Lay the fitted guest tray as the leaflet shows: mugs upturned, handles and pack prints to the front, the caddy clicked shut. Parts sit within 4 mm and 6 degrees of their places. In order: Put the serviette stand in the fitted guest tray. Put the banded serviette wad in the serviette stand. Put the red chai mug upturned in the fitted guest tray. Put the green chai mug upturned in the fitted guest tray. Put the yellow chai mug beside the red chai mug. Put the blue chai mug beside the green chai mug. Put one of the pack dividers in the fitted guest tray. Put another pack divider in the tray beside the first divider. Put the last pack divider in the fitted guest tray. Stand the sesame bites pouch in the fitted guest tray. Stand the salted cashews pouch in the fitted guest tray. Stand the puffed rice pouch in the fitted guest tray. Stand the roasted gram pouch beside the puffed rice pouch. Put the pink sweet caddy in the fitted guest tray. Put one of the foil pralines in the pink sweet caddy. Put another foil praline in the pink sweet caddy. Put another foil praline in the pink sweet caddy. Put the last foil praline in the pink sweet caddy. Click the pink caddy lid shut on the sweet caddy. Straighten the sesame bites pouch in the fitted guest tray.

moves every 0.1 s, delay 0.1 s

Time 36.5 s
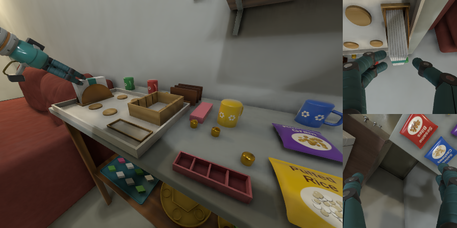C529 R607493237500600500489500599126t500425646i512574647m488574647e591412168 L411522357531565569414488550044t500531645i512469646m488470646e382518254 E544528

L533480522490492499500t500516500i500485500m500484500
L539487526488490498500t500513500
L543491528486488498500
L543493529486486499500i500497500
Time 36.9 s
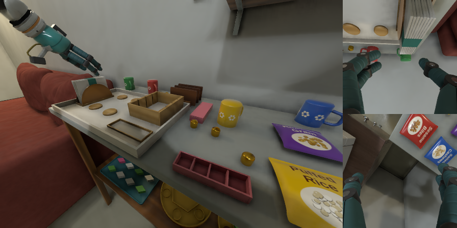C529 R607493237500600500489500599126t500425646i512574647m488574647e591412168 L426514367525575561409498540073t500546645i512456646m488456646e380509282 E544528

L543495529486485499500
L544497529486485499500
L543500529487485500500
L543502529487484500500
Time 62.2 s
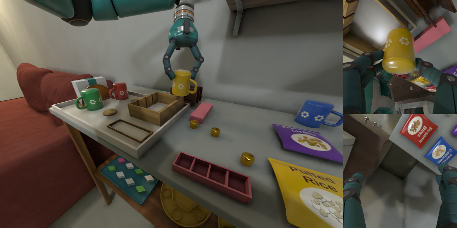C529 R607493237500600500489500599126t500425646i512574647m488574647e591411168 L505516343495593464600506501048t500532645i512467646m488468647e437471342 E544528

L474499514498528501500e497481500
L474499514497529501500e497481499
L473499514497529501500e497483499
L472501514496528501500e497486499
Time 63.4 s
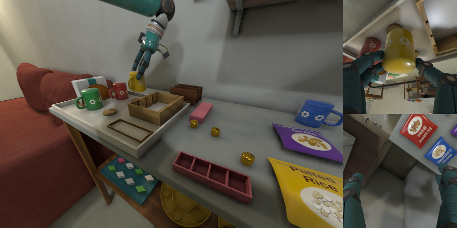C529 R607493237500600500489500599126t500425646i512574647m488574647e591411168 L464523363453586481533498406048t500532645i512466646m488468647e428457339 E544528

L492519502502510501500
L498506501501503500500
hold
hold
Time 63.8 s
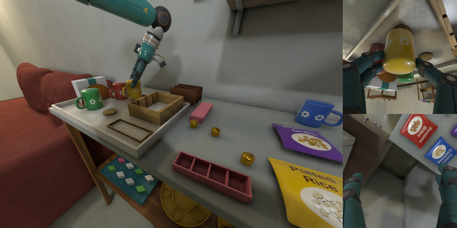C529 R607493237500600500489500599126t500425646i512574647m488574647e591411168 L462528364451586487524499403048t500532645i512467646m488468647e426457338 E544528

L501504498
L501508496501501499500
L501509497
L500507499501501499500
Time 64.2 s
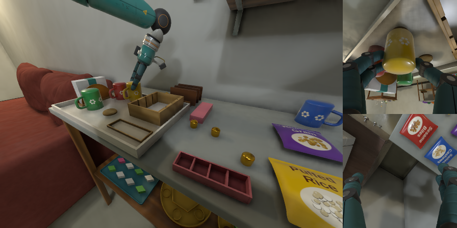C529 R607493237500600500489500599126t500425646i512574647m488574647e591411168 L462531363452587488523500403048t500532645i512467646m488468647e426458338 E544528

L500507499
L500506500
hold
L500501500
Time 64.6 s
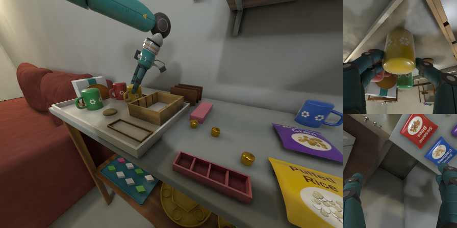C529 R607493237500600500489500599126t500425646i512574647m488574647e591411168 L462533363452587489523500403048t500532645i512467646m488468647e426459338 E544528

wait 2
Lt500483496i500514498m500514497
Lt500494499i500505499m500505499
Lt500501500i500499500m500499500
Lt500502500i500498500m500498500
Lt500503500i500497500m500497500
Lt500504500i500496500m500496500
Lt500513500i500488500m500488500
Lt500511500i500491500
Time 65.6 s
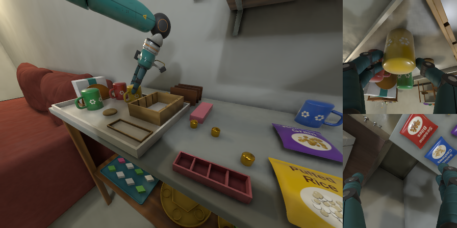C529 R607493237500600500489500599126t500425646i512574647m488574647e591411168 L462533363452587489523500403057t500537645i512462647m488464647e426459338 E544528

Lm500492500
hold
L501498500
L505485501
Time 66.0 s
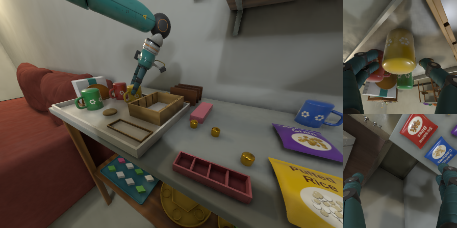C529 R607493237500600500489500599126t500425646i512574647m488574647e591411168 L462533363452587489523500403075t500546645i512454647m488454647e426459338 E544528

L511473501500499498500
L525477500499496489500
L540487498499493480500
L547493495498490476500
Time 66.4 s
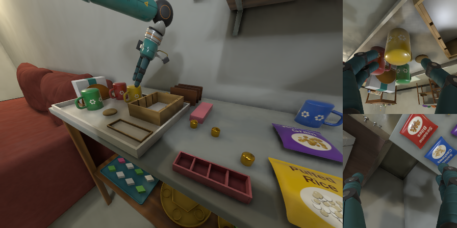C529 R607493237500600500489500599126t500425646i512574647m488574647e591411168 L471525363462592487526497404075t500547645i512454647m488454647e426456338 E544528

L550494492496488475500
L550494489494487476500
L550494487493486477500
L549492487492485479500e500501500
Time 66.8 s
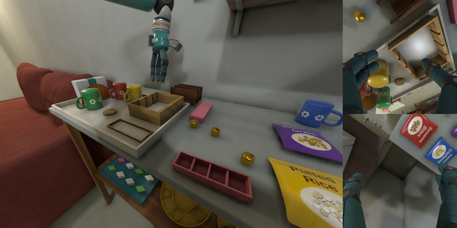C529 R607493237500600500489500599126t500425646i512574647m488574647e591411168 L493522359500597477540479411075t500547645i512454646m488454647e426457338 E544528

L548490486490484480500e502502501
L548489486489484480500e502503501
L547489486488484481500e501508501
L546486487487483482500e501510501
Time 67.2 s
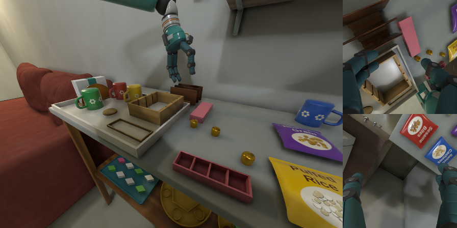C529 R607493237500600500489500599126t500425646i512574647m488574647e591411168 L516517352535588467549453427075t500547645i512454646m488454647e428459339 E544528

L545487487486483483500e504509502
L544485488485483484500
L542486489484483485500
L541484490483483486500
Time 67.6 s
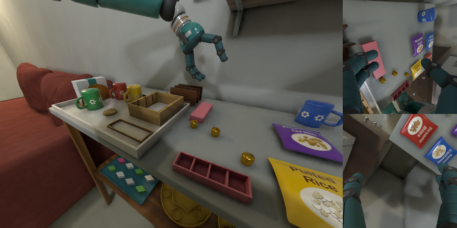C529 R607493237500600500489500599126t500425646i512574647m488574647e591411168 L536511347563568463551427454075t500547645i512454646m488454647e430464340 E544528

L540484490482483486500
L537485491482483487500
L535485491481483488500
L534484492481483489500
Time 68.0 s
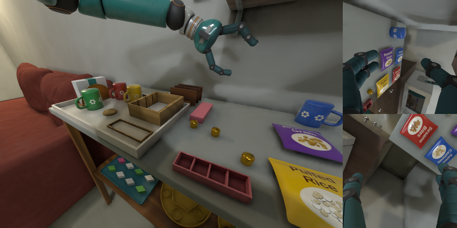C529 R607493237500600500489500599126t500425646i512574647m488574647e591411168 L554503342584544467542410489075t500547645i512454646m488454647e433470341 E544528

L533486492480484489500
L530488492480484490500
L528489493480483490500
L526489493480483491500
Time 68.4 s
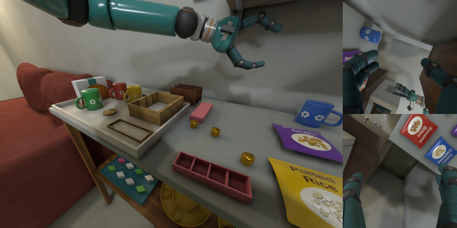C529 R607493237500600500489500599126t500425646i512574647m488574647e591411168 L568497339595522480527407526075t500547645i512454646m488454647e439476341 E544528

L525491493479484491500
L524491493479484491500
L523494493479484492500
L521494494479483493500
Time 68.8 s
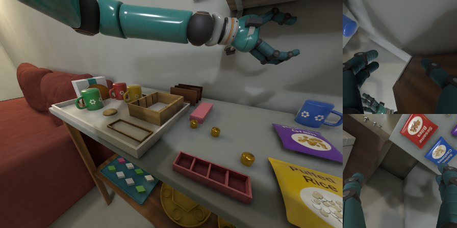C529 R607493237500600500489500599126t500425646i512574647m488574647e591411168 L579492337600506500505419558075t500547645i512454646m488454647e447481342 E544528

L520497494479483493500e526522496
L519499494479483493500
L518502494479483493500
L517502494479483493500
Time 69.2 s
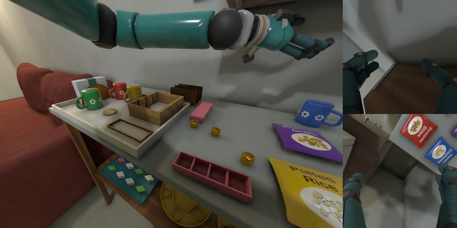C529 R607493237500600500489500599126t500425646i512574647m488574647e591411168 L588491334597499524480442579075t500547645i512454646m488454647e460491339 E544528

L516505495479483494500
L516507496479483494500
L516509496480483494500
L515512495479482494500
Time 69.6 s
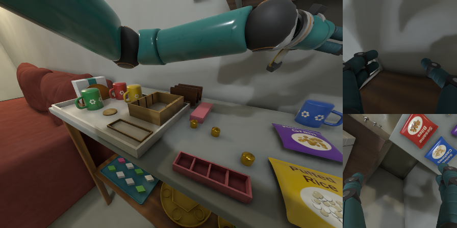C529 R607493237500600500489500599126t500425646i512574647m488574647e591411168 L595494333588502548455472585075t500547645i512454646m488454647e476503330 E544528

L515513495479482495500
L515515496480482496500
L515516496480482496500
L514518496480482497500
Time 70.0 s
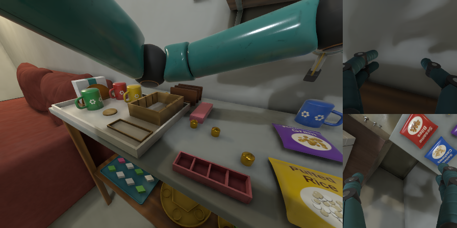C529 R607493237500600500489500599126t500425646i512574647m488574647e591411168 L601500331573515567432501573075t500547645i512454646m488454647e493510316 E544528

L513519495480481498500
L511522494480480499500
L510523492481480500500
L507524490482480502500
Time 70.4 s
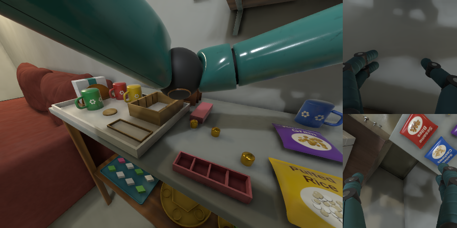C529 R607493237500600500489500599126t500425646i512574647m488574647e591411168 L606510329551536578414522547075t500547645i512454646m488454647e508509301 E544528

L504525489483480503500
L500524488485481504500
L497521488487484504500
L497512493493490503500
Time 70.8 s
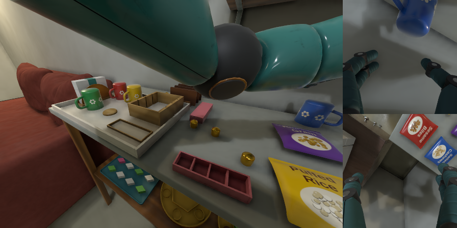C529 R607493237500600500489500599126t500425646i512574647m488574647e591411168 L606521324526557578404524514075t500547645i512454646m488454647e519503288 E544528

L498504498
hold
hold
hold
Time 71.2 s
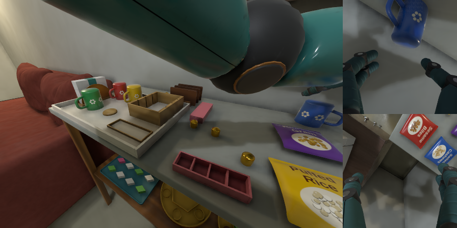C529 R607493237500600500489500599126t500425646i512574647m488574647e591411168 L605523323520560577403523508075t500547645i512454646m488454647e521501287 E544528

hold
L500505501493502500500
L500511502487504501500
L499514502484505501500
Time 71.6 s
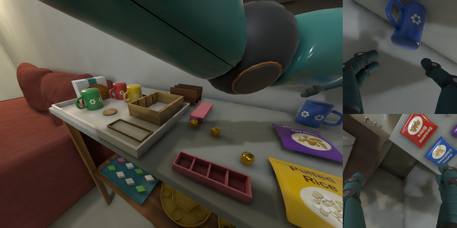C529 R607493237500600500489500599126t500425646i512574647m488574647e591411168 L605525323522567571403523508075t500547645i512454646m488454647e520502288 E544528

L499514501483505501500
L500514502483505502500
L500514502484505502500
L500515501486505501500
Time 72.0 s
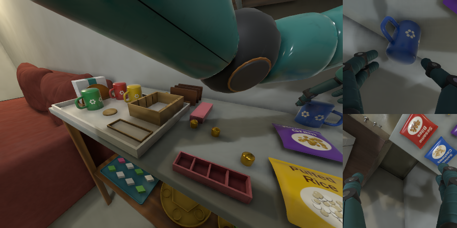C529 R607493237500600500489500599126t500425646i512574647m488574647e591411168 L605532323524583550403523510075t500547645i512454646m488454647e519502291 E544528

L500515501488504500500
L500509501493502500500
hold
hold
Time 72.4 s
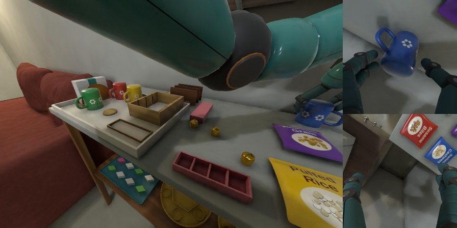C529 R607493237500600500489500599126t500425646i512574647m488574647e591411168 L605536323526588539403524511075t500547645i512454646m488454647e518502292 E544528

Lt500495500i500504500m500504500
Li500505500m500505500
Lt500495500i500505500
Lt500495500i500505500m500505500
Lt500495500i500505500m500505500
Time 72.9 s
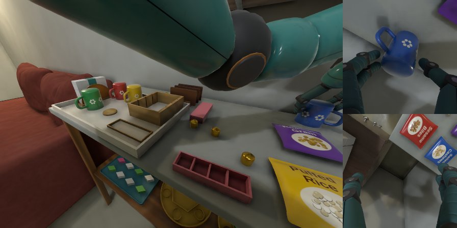C529 R607493237500600500489500599126t500425646i512574647m488574647e591411168 L605536323526588539403524511065t500541645i512459646m488459647e518502292 E544528

Lt500495500i500505500m500505500
Lt500495500i500505500m500505500
Lt500495500i500505500m500505500
Lt500495500i500505500m500505500
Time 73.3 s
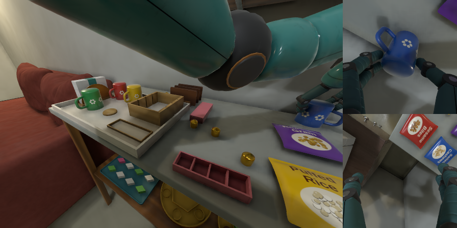C529 R607493237500600500489500599126t500425646i512574647m488574647e591411168 L605536323526588540403524511053t500535645i512465647m488465647e518502292 E544528

Lt500501500i500505500m500501500
Lt500495499i500503499m500504499
Lt500486497i500509498m500510498
Lt500478494i500515497m500516497
Lt500477494i500516497m500516497
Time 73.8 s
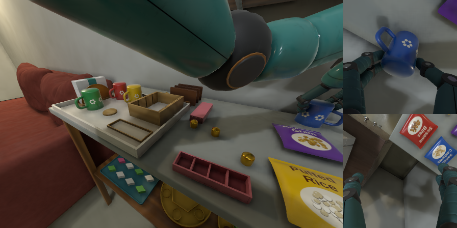C529 R607493237500600500489500599126t500425646i512574647m488574647e591411168 L605536323526588540403524511050t500533645i512467646m488467646e518502292 E544528

L500499500i500518496m500517496
L499494499502500499500t500478494m500517496
L499488499506500496500
L498486499512500493500e488516505
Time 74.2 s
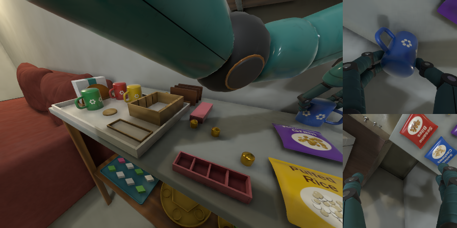C529 R607493237500600500489500599126t500425646i512574647m488574647e591411168 L605533323528586543404526512049t500533645i512467646m488467646e517504292 E544528

L494486498515501490500e482523506
L483485497512503493500
L474484498506505497500
L481491500
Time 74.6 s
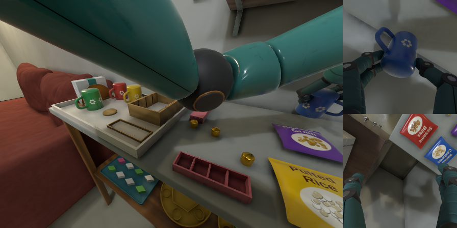C529 R607493237500600500489500599126t500425646i512574647m488574647e591411168 L599527322538574555408533520049t500533645i512467646m488467646e508514296 E544528

L494497500500501500500
hold
hold
L500499500
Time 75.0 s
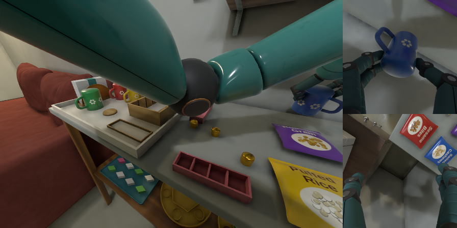C529 R607493237500600500489500599126t500425646i512574647m488574647e591411168 L597526322539574554408533521049t500533645i512467646m488467646e507515297 E544528

Le498494511
L500499500e496487521
Le496484524
Le497482523
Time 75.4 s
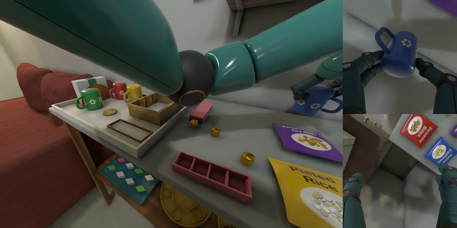C529 R607493237500600500489500599126t500425646i512574647m488574647e591411168 L597526322539574555408533521049t500533645i512467646m488467646e506510304 E544528

Le497481522
Le498484515
hold
hold
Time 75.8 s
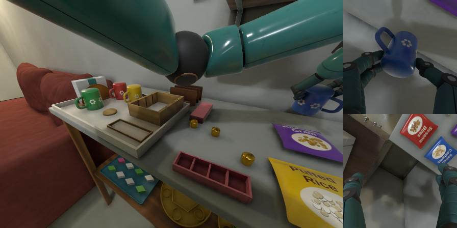C529 R607493237500600500489500599126t500425646i512574647m488574647e591411168 L597526322539574555408532521049t500533645i512467646m488467646e505504310 E544528

hold
hold
L482494502500504500500
L463489505499507501500
L451489509498509503500
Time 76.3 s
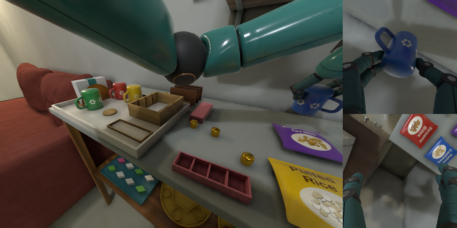C529 R607493237500600500489500599126t500425646i512574647m488574647e590411168 L592524323541575553409532525049t500533645i512467646m488467646e498507315 E544528

L448491510498510505500
L447492510498511505500
L447493510497512505500
L446494510497512505500
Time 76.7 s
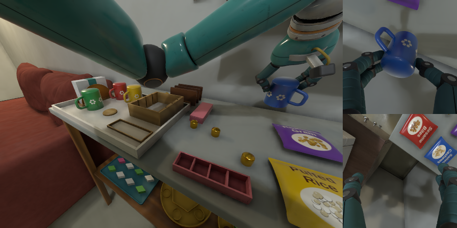C529 R607493237500600500489500599126t500425646i512574647m488574647e591411168 L570520327544579544412528538049t500533645i512467646m488467646e479509325 E544528

L446495509498513505500e447497519
L446496508498513505500
L446496508498513504500
L445497507499514504500
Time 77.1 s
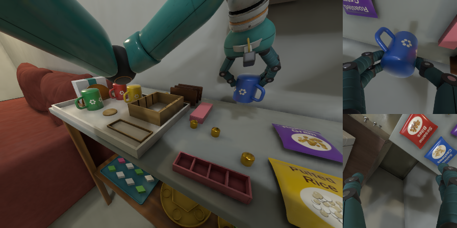C529 R607493237500600500489500599126t500425646i512574647m488574647e591411168 L547519330546583532419524553049t500533645i512467646m488467646e455508332 E544528

L445498506499514503500
L446498505499514503500
L447499504500514503500
L447499503500514502500e437491483
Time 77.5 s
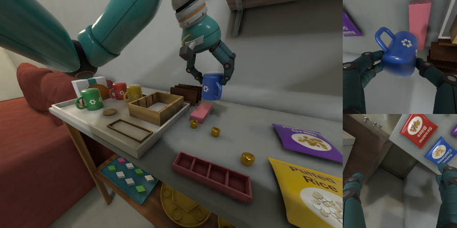C529 R607493237500600500489500599126t500425646i512574647m488574647e591411168 L523518333548585521431522569049t500533645i512467646m488467646e426503330 E544528

L447499503499513501500e440494476
L447500504499513501500e445496471
L447500504500513502500e452500467
L447500504500512502500e460505465
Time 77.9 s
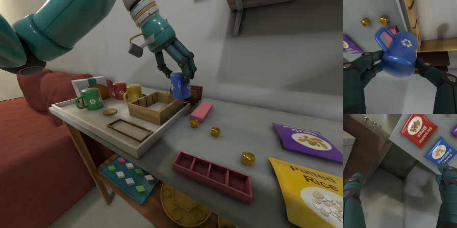C529 R607493237500600500489500599126t500425646i512574647m488574647e591411168 L500517334550586510446522582049t500533645i512467646m488467646e402502318 E544528

L447500504499512501500
L446502504499511501500
L446502504499510501500
L446503504499510502500
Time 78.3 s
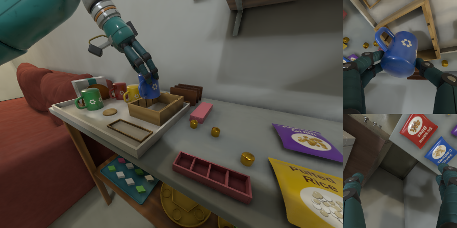C529 R607493237500600500489500599126t500425646i512574647m488574647e591411168 L476518335551586501461522589049t500533645i512467646m488467646e389505302 E544528

L447505504499509502500e479496471
L448510505498508502500e478491472
L452515505498507502500e479486475
L465523505498505502500e484487481
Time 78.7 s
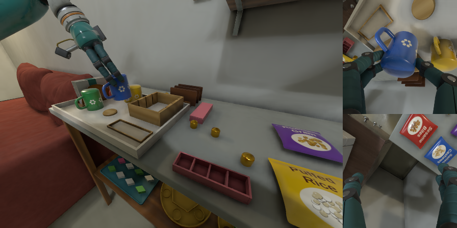C529 R607493237500600500489500599126t500425646i512574647m488574647e591411168 L453521337549587492473524593049t500533645i512467646m488467646e379501290 E544528

L480527504498503502500e492495488
L491519502
hold
hold
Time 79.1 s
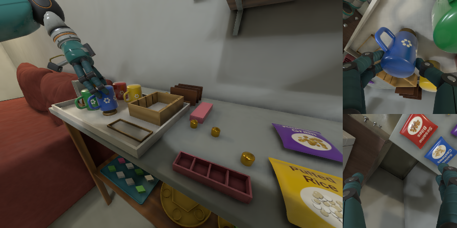C529 R607493237500600500489500599126t500425646i512574647m488574647e591411168 L445530338547587488476525594049t500533645i512467646m488467646e377500286 E544528

hold
L501504499501500503500
L502508498502501504500
L501508499502501503500
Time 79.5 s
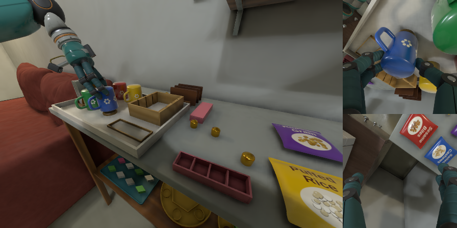C529 R607493237500600500489500599126t500425646i512574647m488574647e591411168 L446531338545589489476524594049t500533645i512467646m488467646e377500287 E544528

L500506499
L500506500
L500506500
hold
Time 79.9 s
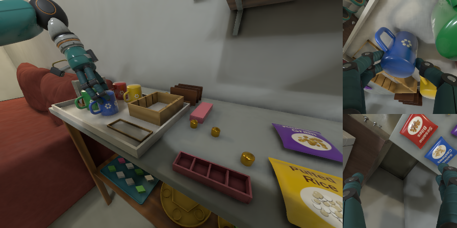C529 R607493237500600500489500599126t500425646i512574647m488574647e591411168 L446534338543590490476522595049t500533645i512467646m488467646e377501286 E544528

hold
L500501500t500483496i500514497m500512498
Lt500494499i500505500m500504500
Lt500501500i500499500m500499500
Lt500502500i500498500m500498500
Lt500503500i500497500m500497500
Lt500504500i500496500m500496500
Lt500508500i500493500m500494500
Lt500506500i500495500
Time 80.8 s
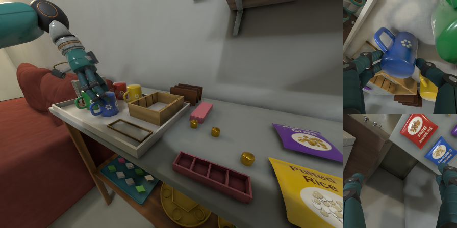C529 R607493237500600500489500599126t500425646i512574647m488574647e591411168 L446535338543590490476522595058t500538645i512463646m488463647e377501286 E544528

hold
hold
L500498500
L498491500
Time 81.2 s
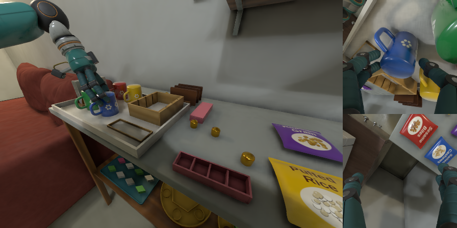C529 R607493237500600500489500599126t500425646i512574647m488574647e591411168 L446534338543590490476522595067t500542645i512459646m488459646e377501286 E544528

L497484501
L496481501
L496482501
L498489500
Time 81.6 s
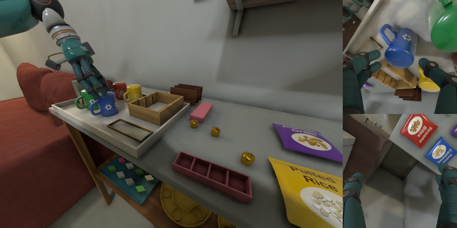C529 R607493237500600500489500599126t500425646i512574647m488574647e591411168 L444527338543590490476522595067t500542645i512459646m488459646e377498287 E544528

hold
hold
hold
L509494511493492499500t500491500i500508500m500508500
L518489521486484499500t500488500i500512500m500512500
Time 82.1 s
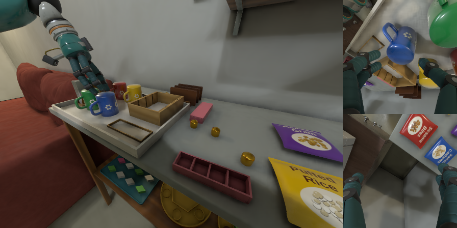C529 R607493237500600500489500599126t500425646i512574647m488574647e591411168 L445525340544589488472526592064t500541645i512460646m488460647e377497290 E544528

L526490521483481501500t500488500i500512500m500512500
L530494516482480502500t500488500i500512500m500512500
L533497511482479504500t500488500i500512500m500512500
L535499507482479507500t500488500i500512500m500512500
